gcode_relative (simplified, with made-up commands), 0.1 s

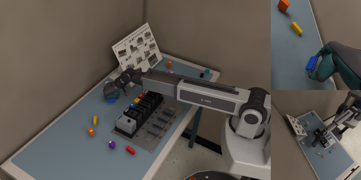R 780 -158 69, 4 -27 -96, 95 30 -4, 23, tips 15 17 122, 15 77 123, 7 32 70, -8 29 65, -17 31 57. Base. Camera 367 946 1142, 18 -74 -65, -97 -25 1

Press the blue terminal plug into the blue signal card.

G91 G1 X-1.4 Y1.2 Z1.4 A-0.1 B-0.2 C0.0 S7.4
M100 (base) -14.1 11.2 0.0
